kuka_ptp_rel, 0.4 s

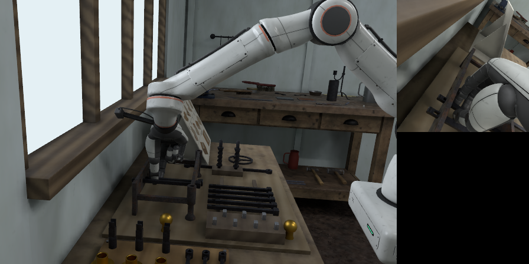R joints -6 42 82 -63 70 95, 743 -64 79, 7 1 -100, 11 -99 -1, 5, tips 21 53 176, 33 79 178, 8 78 178, -14 61 80, -31 59 72. Torso joints 511. Base. Camera 476 891 481, 15 -96 -26, -98 -16 5

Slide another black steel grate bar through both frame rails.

PTP_REL {A1 -0.02, A2 0.77, A3 -1.34, A4 0.06, A5 0.52, A6 -0.61}
GRIP(0.0)
SET_thumb({thumb_x -1.0, thumb_y -9.8, thumb_z 3.6})
SET_index({index_x 1.2, index_y 4.2, index_z 1.0})
SET_middle({middle_x 0.6, middle_y 5.2, middle_z 2.9})
